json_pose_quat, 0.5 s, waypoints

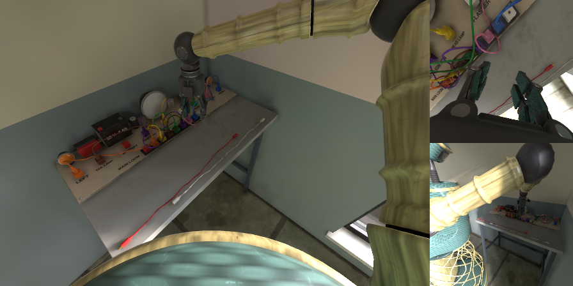R 691 100 136, -3 0 -100, -17 -99 1, 54. Base. Camera 130 2 566, 68 2 -74, 3 -100 0
{"arm": {"position": [0.691, 0.100, 0.136], "rotation": [0.002, 0.996, -0.085, -0.015], "gripper": 0.054}, "base": [0.000, 0.000, 0.000]}

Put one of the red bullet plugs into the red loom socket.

{"arm": {"position": [0.513, 0.165, 0.124], "rotation": [-0.029, 0.967, -0.170, -0.186]}}
